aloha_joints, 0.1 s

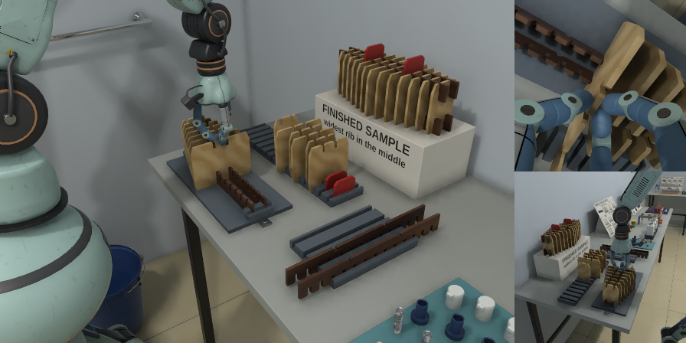R joints 1 18 123 -1 32 -75, 381 -11 124, -1 -1 -100, 26 97 -1, 8, tips 0 -16 147, 9 6 145, -7 5 146. Torso joints 267. Base. Camera -194 -730 579, 59 62 -52, 70 -71 -5
[0.021, 0.310, 2.141, -0.016, 0.553, -1.315, 0.05, 0.000, -0.016, 0.147, 0.009, 0.006, 0.145, -0.007, 0.005, 0.146, 0.267, 0.000, 0.000, 0.000]

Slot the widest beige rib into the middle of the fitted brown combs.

[0.021, 0.310, 2.141, -0.016, 0.553, -1.315, 0.08, 0.000, -0.017, 0.147, 0.011, 0.007, 0.146, -0.011, 0.007, 0.146, 0.267, 0.000, 0.000, 0.000]
